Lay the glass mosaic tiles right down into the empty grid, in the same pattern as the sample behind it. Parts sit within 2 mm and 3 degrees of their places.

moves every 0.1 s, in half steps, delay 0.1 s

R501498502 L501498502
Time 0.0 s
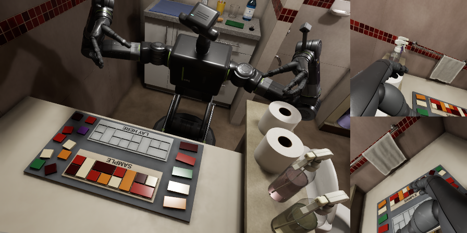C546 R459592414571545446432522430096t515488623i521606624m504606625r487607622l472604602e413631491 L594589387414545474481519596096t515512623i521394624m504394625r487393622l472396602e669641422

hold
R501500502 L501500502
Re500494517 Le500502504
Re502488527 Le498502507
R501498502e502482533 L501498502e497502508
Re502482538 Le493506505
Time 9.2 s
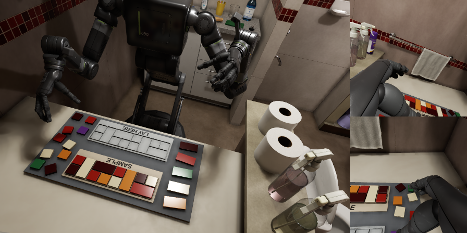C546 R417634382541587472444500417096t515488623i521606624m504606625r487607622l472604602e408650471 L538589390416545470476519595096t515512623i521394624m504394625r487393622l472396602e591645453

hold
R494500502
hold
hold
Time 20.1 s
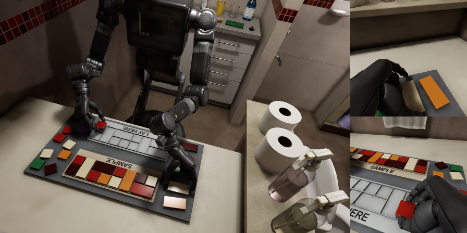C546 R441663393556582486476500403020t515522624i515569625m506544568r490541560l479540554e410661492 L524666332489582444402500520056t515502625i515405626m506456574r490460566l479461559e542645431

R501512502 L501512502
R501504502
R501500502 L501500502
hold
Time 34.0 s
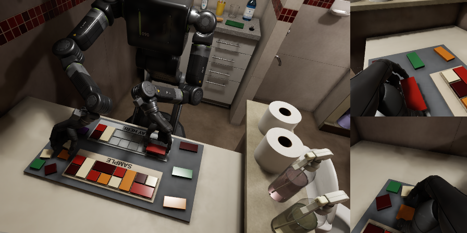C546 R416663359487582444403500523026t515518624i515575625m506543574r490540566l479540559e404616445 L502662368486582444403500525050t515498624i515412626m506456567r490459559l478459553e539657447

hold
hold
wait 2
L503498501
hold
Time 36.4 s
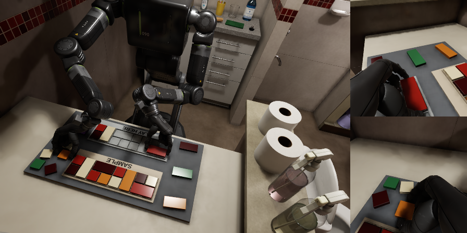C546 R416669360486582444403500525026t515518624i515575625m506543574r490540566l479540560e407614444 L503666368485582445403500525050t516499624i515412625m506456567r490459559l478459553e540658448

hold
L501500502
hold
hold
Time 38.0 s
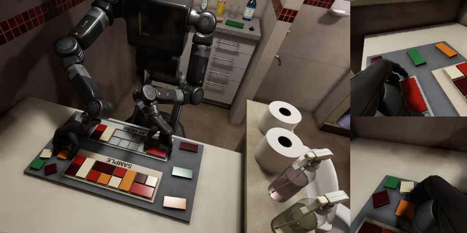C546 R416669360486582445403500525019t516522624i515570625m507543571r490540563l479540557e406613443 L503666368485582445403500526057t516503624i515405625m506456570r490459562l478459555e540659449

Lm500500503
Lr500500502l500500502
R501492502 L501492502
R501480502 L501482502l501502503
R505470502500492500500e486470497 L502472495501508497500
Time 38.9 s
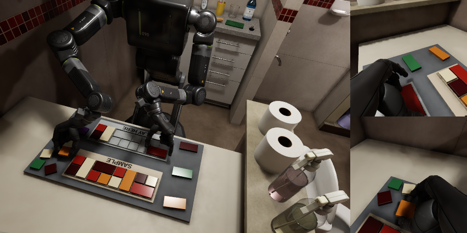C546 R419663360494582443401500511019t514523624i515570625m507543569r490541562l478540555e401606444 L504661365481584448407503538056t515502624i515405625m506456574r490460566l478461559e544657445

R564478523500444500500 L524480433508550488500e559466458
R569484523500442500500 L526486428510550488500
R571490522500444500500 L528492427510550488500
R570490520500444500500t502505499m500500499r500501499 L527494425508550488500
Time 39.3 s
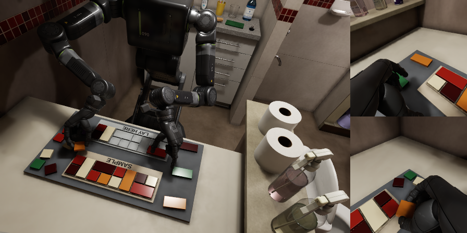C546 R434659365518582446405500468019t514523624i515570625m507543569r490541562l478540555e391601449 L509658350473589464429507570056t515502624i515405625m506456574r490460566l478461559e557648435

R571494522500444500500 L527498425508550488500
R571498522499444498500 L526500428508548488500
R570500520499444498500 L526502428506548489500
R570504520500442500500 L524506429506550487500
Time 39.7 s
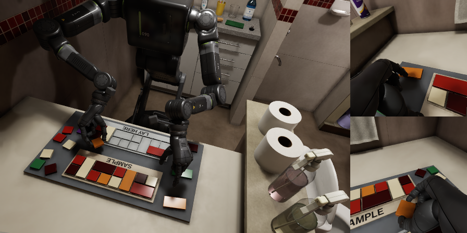C546 R447659369535582455422500438019t516523624i515570625m507543568r490541561l478540555e388600451 L514658338471593478454506588056t515502624i515405625m506456574r490460566l478461559e562642430

R565506520500444500500 L523510431508550486500
R558508516500446500500t499504499 L520512439508548488500
R548510514500450500500 L515512449506544489500
R536510510500456500500t500505499i501495499 L509512462505538492500
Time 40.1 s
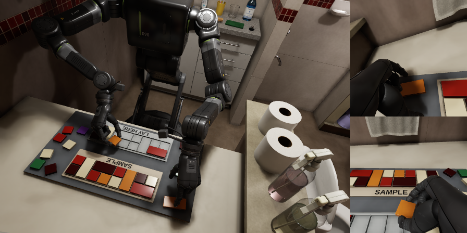C546 R461660374550582472452500412019t516523624i515570625m507543568r490541561l478540555e387599451 L519660324474596493487503599056t515502624i515405625m506456574r490460566l478461559e563631421

R524508508501466497500i501494499r500500499l501501499 L508510476503530492500
R512504504499480498500t501506500m500501499 L504506488502518495500
R506500504499492498500t500505500i500496499 L501502497501508497500
R501500504500498500500
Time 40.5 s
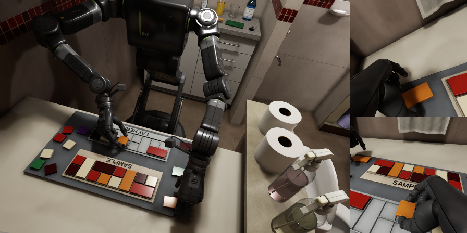C546 R467662375556582485475500403019t515523624i515570625m507544568r490541560l479540554e387597451 L521663318479598502509500600056t515502624i515405625m506456574r490460566l478461559e559623416

Rm500500501
hold
L499498503
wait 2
L497498503
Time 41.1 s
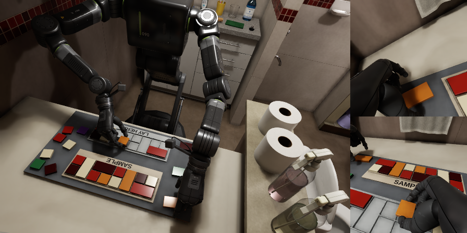C546 R467663375556582486475500403019t515523624i515570625m507544568r490541560l479541554e387597451 L521663318479598502510500600056t515502624i515405625m506456574r490460566l478461559e558623416

hold
hold
hold
Lt500493500i500505500
L499498503t500487500i500511500
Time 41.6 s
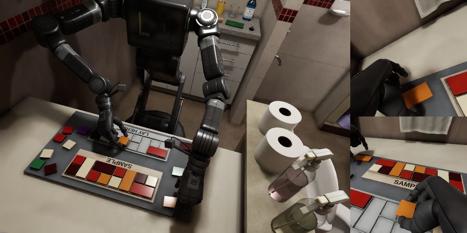C546 R468663375556582486475500403019t515523625i515570625m507544568r490541560l479541554e387597451 L520663318479598502510500600054t515501624i515406626m506456574r490460566l478461559e558623416

L499500503t500486500i500511500
Lt500487500i500511500
L501500504t500499500i500503500
L501500504t500496500i500505500m500500499r500500499l501500499
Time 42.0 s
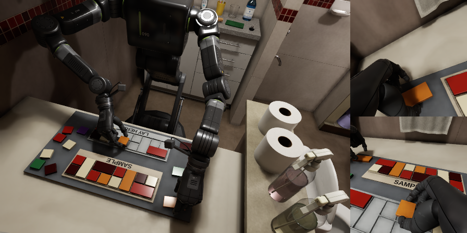C546 R468663375556582486475500403019t515523625i515570625m507544568r490541560l479541554e387597451 L520663318479598502510500600034t515486624i515418626m506456574r490460566l478461559e558623416

L501502504t500501500i500502500m500501500r500500501l501500501
Lt500497500i500505500m500500501r500500501
L499500503t500496500i500504500m500500501l500500501
L499500503i500505500m500500499r500500499l500500499
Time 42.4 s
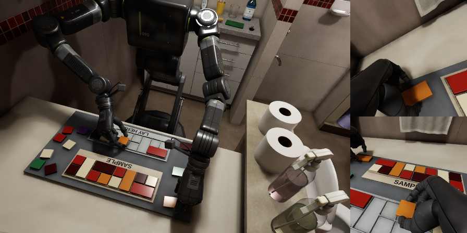C546 R468663375556582486475500403019t515523625i515570625m507544568r490541560l479541554e387597451 L521664318479598502510500600031t515485624i515422626m506457575r490460566l479461560e558623416

R501500504 Lt500499500i500502500m500500499r499500500l500500499
R502504506500498500500 L499502503t500499500i500503500
R502510506 L499510503i500499500m500500501l500500501
R500514504 L499518503i500499500
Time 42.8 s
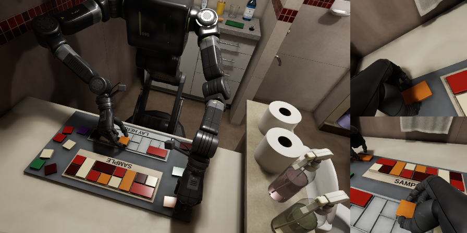C546 R468664376556582487476500403019t515523624i515570625m507544568r490541560l479541554e387598451 L520665318479598502510500600026t515482624i515426626m506457574r490460566l479461559e558624416

R499514503 L500518504
R501510502 L499512503
hold
hold
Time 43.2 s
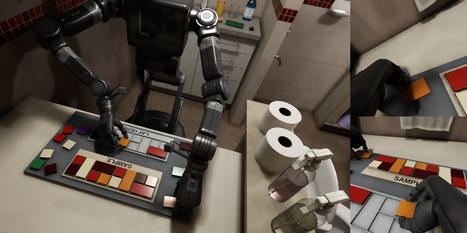C546 R468666376556582487476500403019t515523624i515570625m507544568r490541560l479541554e388600451 L520669318479598502510500600026t515482624i515425626m506457575r490460566l479461560e557625416

hold
Rt501503500i501497500 Lt500498500i500503500
Rt500501500i500499500 Lt500495500i500506500
Rt500499500i500501500
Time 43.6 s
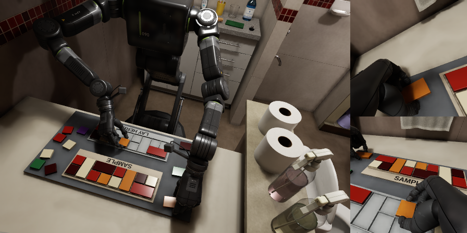C546 R468667376556582487476500403020t515523625i515571625m507544568r490541560l479541554e388600451 L520669318479598502510500600025t515481624i515425626m506457575r490460566l479461560e557625416

Rt500499500i500501500 Lt500496500i500506500
Rt500498500i500502500 Lt500496500i500505500
R499498503t500497500i500503500 Lt500499500i500503499
Rt500496500m500500502r500500502l500499501 Lt501495499i501507498m500500498r500500498l500500498
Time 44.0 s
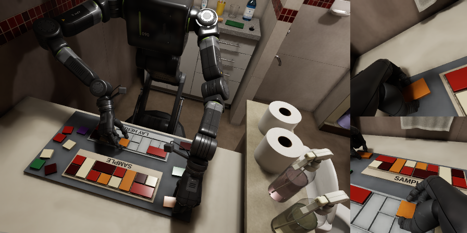C546 R468666376556582487476500403022t514521625i515573625m507544568r490541560l479541554e388600451 L520668318479598502510500600020t515478624i515429626m506457575r490460566l479461560e557625416

Rm500499504r500499503l500499502 Lm500500497r501500497l501500497
Rm500499504r500498503 Lt500494499i500507499m500500497
Rm500500504r500499503l500500502 Lt500495499m500500497r500500497l501499497
R501496502l500500502 L501496502m500500497r500500497
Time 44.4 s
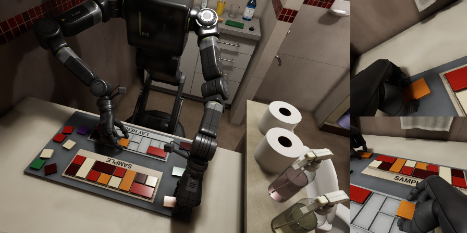C546 R468667376556582487476500403026t514518625i515575625m507543573r490540563l479540556e388600451 L520669318479598502510500600019t515478624i515430625m506457571r490460563l479461557e557625416

R501486502r500500502 L501486502499500498500m500500497r500500497l500500498
R499476503500502500500r500500502l500500502 L500474504499502498500t500494499i501506499m500500497r500499498l500499498
R484470504501516502500 L492466514499516498500t500495499i501504499m500499498
R468472506503532501500 L485468529502534499500
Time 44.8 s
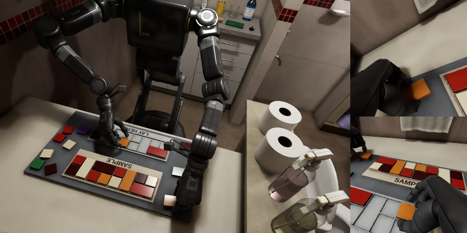C546 R468664376556582486475500403027t514518625i515575625m507544574r490540566l478539558e387599451 L520666319480598502511500599019t515478624i515431626m506457568r490459560l479460554e558624416

R449472507505548502500 L473470547504550499500
R437478509505554502500 L467472560503556497500m500500501l500501501
R424480510506558504500 L459478571503560497500e517502504
R416486509506560504500 L456482577503562497500i501506499
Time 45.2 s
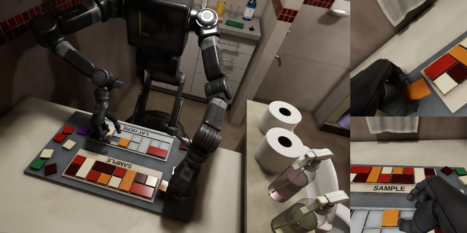C546 R454659377545584470441503420027t514518625i515575625m507544574r490540566l478540559e384598454 L514660330485598511549498587020t515478624i515430625m506456568r490459560l478460555e561624417

R413490508506560504500 L454486582503562497500t500495499
R413496508506560504500 L453490584503562497500t500494499m500500499r500499499l500499499
R413498508506560504500 L451494585503562497500
R415500507508558503500 L452496582505562496500i500506499
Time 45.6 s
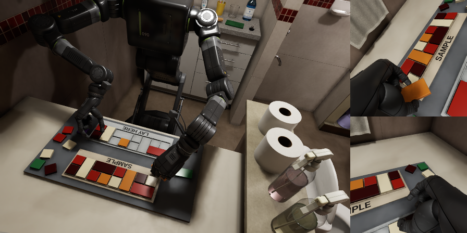C546 R438658377530586459415503447027t514518625i515575625m507544574r490540566l478540559e383598455 L506658345493598517578495563019t515478624i515430625m506456567r490459560l478459554e563626418

R415504507508558503500 L452500582505562496500
R415506507506560504500 L451502585505562496500
R419510505506560504500 L454504582503562497500
R425510505506558504500 L458506576503560497500
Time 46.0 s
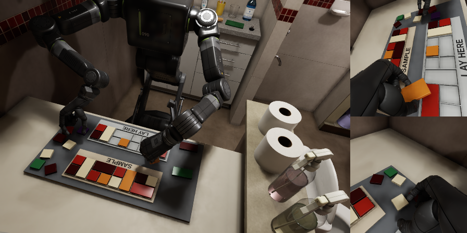C546 R420659378509589454401503486027t514518625i515575625m507544574r490540566l478540559e384599454 L497659361504598520597491524019t515478624i515430625m506456567r490458559l478459554e559627418

R437512503506554504500 L465510565503556497500
R449514502505550502500 L469510555504552499500
R465512503503540503500 L478510538504542499500
R477508502503530503500 L486506525504530499500
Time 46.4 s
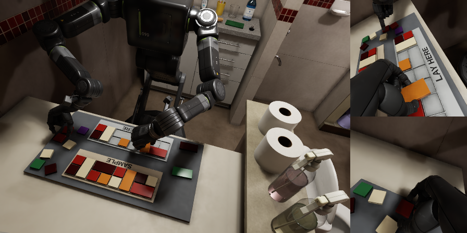C546 R407662378491590458403501523027t514518625i515575625m507544574r490540566l478540559e387602451 L490661373513598518598490485019t515478624i515430625m506456567r490458559l478459554e553628417

L494504513501516497500
R496500501500506500500 L500500506
hold
hold
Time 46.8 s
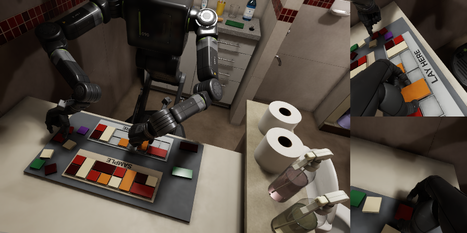C546 R405663378486591460405500532027t514518625i515575625m507544574r490540566l478540559e390603450 L489662375516597517596488475019t515478624i515430625m506456567r490458559l478459554e550627417

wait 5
L499500503
R501500502 L498504505
R501514504500498500500 L498508505
R501528504 L499508503
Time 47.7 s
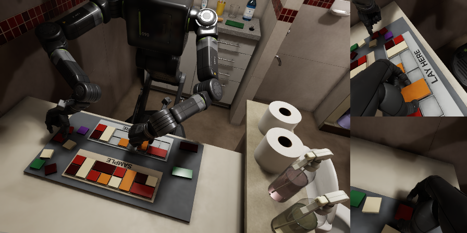C546 R405664378486591460405500532027t514518625i515575625m507544574r490540566l478540559e390604450 L488663376516597517596488475019t515478624i515430625m506456567r490458559l478459554e550628417

R500526504 L499510503
R501516502 L499508503
L501504502
hold
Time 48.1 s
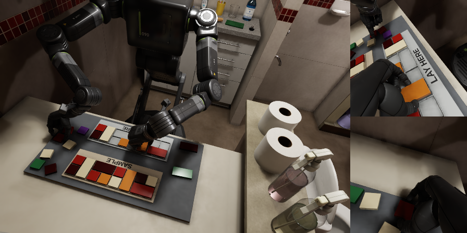C546 R405669379487591460405500532027t514518625i515575625m507544574r490540566l478540559e391606450 L488665376516597517596489475019t515478624i515431625m506456567r490458559l478459554e550628417

Rt501500500
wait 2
Rt500506500i500495500 Lt500497500i500503500
Lt500499500i500500501
Ri500495500 Lt500501500i500499500
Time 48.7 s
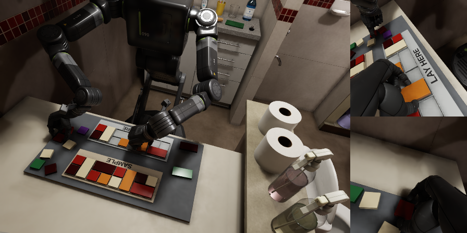C546 R405669379487591460405500532025t515519625i515574625m507544574r490540566l478540559e391606450 L488665376516597517596489475020t515478624i515431625m506456567r490458559l478459554e550628417

Rt500506500i500495500 Lt500501500i500498500
Rt500504499i501496499 Lt500502500i500497500
Rt500506499i501494499m500500497r500500497l501500498 Lt500503500i500496500
Rt500506498 Lt500502500i500495500
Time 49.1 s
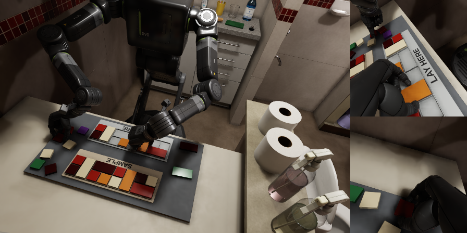C546 R405669379487591460405500532020t515523625i515570626m507544574r490540566l478540559e391606450 L488665376516597517596489476022t514480624i515430626m506456567r490458559l478459554e550628417

Rt500506499m500500497r500500497l501500497 Li499494500
Rm500500497r500500497
Rr500501498l500501498 Li499495500
R501492502 L501494502i500495500
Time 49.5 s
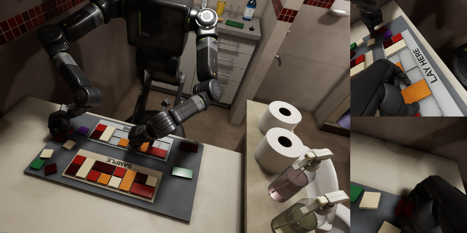C546 R405669379487591460405500532019t515523625i515570626m507544570r490540562l479540556e391606450 L488665376516597517596489476025t514482624i515427625m506456567r490458559l478459554e550628417

R501480502 L501484502t500499500
R505472502500494500500 L502474499501490502500
R516472502500482500500 L507470495501476504500t501500500i500501500m500500503r500500502l500500502
R534476504500470500500 L513472489500462506500m500500505
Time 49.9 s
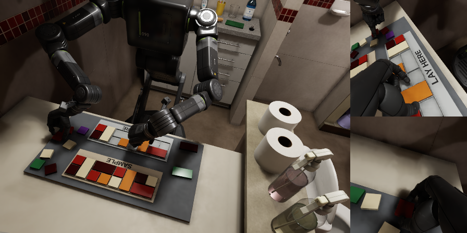C546 R405665379488591460404500529019t515523625i515570626m507544569r490541561l479541555e390604450 L488662375515597518597489480027t514481624i515423625m506456567r490458559l478459554e550628417

R547476506500462500500 L519470482500452506500i500502500m500500506
R560478505500458500500 L522468474501446508500r500500502l500500502
R565480503500458500500 L525468471503444507500
R570484505500458500500 L526468468503444507500m500500501r500500502
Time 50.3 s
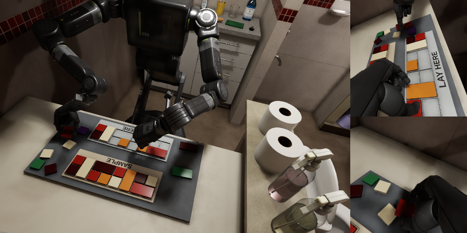C546 R416661379499591458400500503019t515523625i515570626m507544569r490541561l479541555e387601451 L492656371503597522599494513026t515481624i515424625m506456573r490458562l478459556e558630419

R570488505500458500500 L528470466503442507500r500500502l500500501
R570490505500458500500 L528472466501444508500e537504514
R572492504500458500500 L530474467501444508500
R572492504500458500500 L530474467501444508500r500501502l501502502
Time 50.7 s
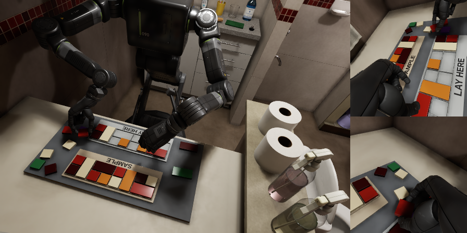C546 R431659380511591460404500473019t515523625i515570626m507544569r490541561l479541555e388599451 L497651364488597522586499551026t515481624i515424625m506456574r490458564l478459558e565631422

R572494504499458498500 L528476466503444507500
R570496505499458498500 L528478466503444507500
R572498504500458500500 L528478466501444508500
R572498504500458500500t501506499m500500499r500501499 L530480465501444508500
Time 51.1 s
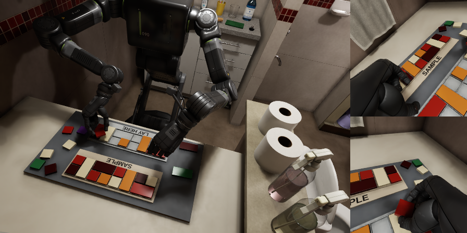C546 R446659381523591465416500446019t515523625i515570626m507544569r490541561l479541555e389598449 L502646356475595517560502580026t515481624i515424625m506456574r490459566l479461560e570632425

R574498504499458498500 L531480464501444508500
R572502504499458498500 L530484465503444507500
R572504504500456500500 L529484463503444507500
R570506503500456500500 L527486464503444507500
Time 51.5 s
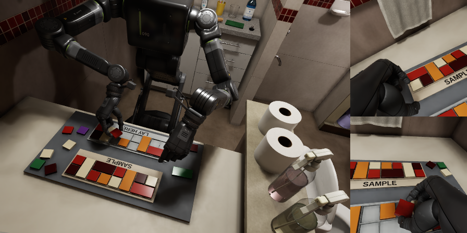C546 R461659382532591473435500424019t515523625i515570626m507544568r490541561l479541555e392597447 L508643348465594506524503597026t515481624i515424625m506456574r490459566l479461560e572634426

R565506503499458498500 L526488467502444506500
R559508503499460498500 L523492472500446506500
R551508504500462500500e514494491 L519494476500448506500
R537508503500468500500e512490491 L514498482502456506500
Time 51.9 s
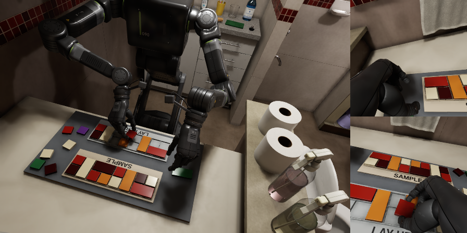C546 R476661383539591485463500407019t515523625i515570626m507544568r490542561l479541555e397597444 L514641340460591491481501598026t515481624i515424625m506456574r490459566l479461560e569635426

R526506501499476498500e505496496 L510500488501466504500
R513504501499484498500 L506500493501480502500
hold
L499496503500498500500
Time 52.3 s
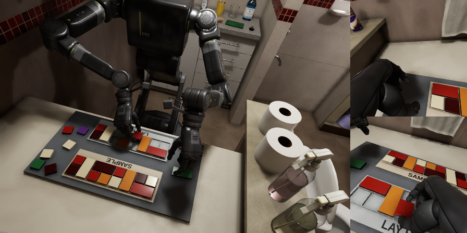C546 R480663383541591490476500403019t515523625i515570626m507544568r490542561l479541555e397597444 L516642338460591485465500594026t515481624i515424625m506456574r490459566l479461560e566636426

hold
hold
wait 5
R497500503498502501500
R495504504498504501500
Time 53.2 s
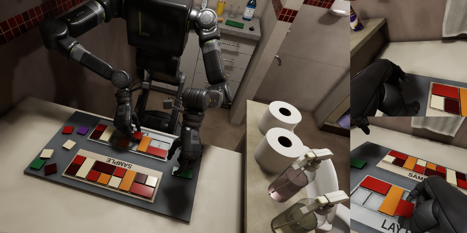C546 R480663383541591490475500403019t515523625i515570626m507544568r490542561l479541555e397597444 L516641338460591485465500594026t515481624i515424625m506456574r490459566l479461560e566636426

R497510503
R499512503
R499512503
R499510503
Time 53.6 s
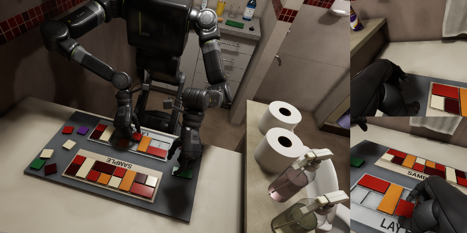C546 R479665383541591489474500404019t515523625i515570626m507544568r490542561l479541555e397599444 L516641338460591485465500594026t515481624i515424625m506456574r490459566l479461560e566636426

R499504503500500500500
hold
hold
L497496503e488506502
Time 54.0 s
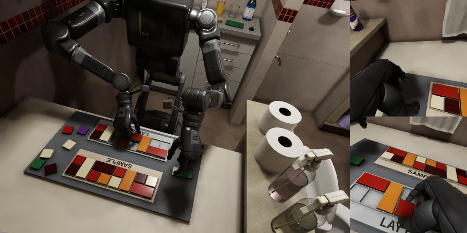C546 R479666383541591489474500404019t515523625i515570626m507544568r490542561l479541555e398599444 L516641338460591485465500594026t515481624i515424625m506456574r490459566l479461560e566636426

Le471516507
Le454526509
Le447528512
L499500503e450522510
